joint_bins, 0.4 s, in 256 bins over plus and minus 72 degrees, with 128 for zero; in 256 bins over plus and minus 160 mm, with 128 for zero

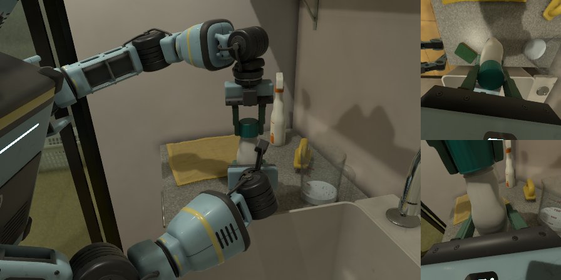R joints 78 -16 -35 47 -93 55 -71, 587 236 152, 4 98 -21, 100 -4 0, 63. L joints 131 36 -97 78 -79 95 130, 588 243 248, 0 0 -100, 100 -2 0, 49. Torso joints 410. Camera 510 -467 555, -3 91 -42, 100 0 -6

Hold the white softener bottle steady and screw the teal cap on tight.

128 128 128 127 128 128 127 137 126 128 129 128 127 127 93 101 128
